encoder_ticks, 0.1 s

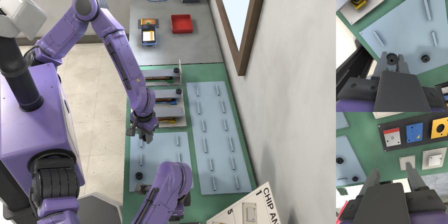R joints 155 96 36 133 -40 -128 103, 353 -346 981, 0 0 -100, -28 -96 0, 63. L joints 136 3 49 114 -34 -55 124, 371 -4 912, 0 -1 -100, 55 -84 0, 25. Torso joints 724. Base. Camera 213 -705 1879, 22 62 -76, 94 -34 0
3817,3144,2461,3563,1593,587,3216,63,3593,2088,2603,3345,1656,1427,3455,25,724,0,0,2048

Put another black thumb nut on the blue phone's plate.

3816,3143,2458,3564,1588,591,3214,63,3673,2157,2482,3433,1667,1499,3596,17,725,0,0,2048
